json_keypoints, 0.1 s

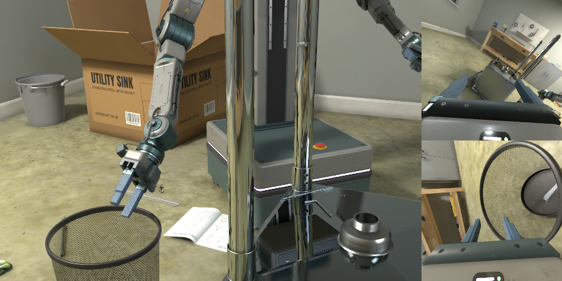R 524 -681 345, 55 -61 -58, -41 40 -82, 50. L 369 298 548, 87 -48 -10, -40 -81 44, 110. Camera 1512 -795 852, -89 30 -34, 33 94 -3
{"right": {"points": [458.8, -607.8, 413.7, 539.0, -694.8, 373.4, 509.9, -666.7, 316.0]}, "left": {"points": [264.7, 356.4, 560.5, 343.1, 245.9, 576.9, 395.0, 350.8, 520.1]}}

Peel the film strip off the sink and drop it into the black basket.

{"right": {"points": [440.3, -588.8, 451.8, 525.1, -679.8, 420.1, 487.3, -643.3, 345.5]}, "left": {"points": [264.2, 356.4, 560.7, 342.7, 246.0, 577.3, 394.5, 350.8, 520.4]}}
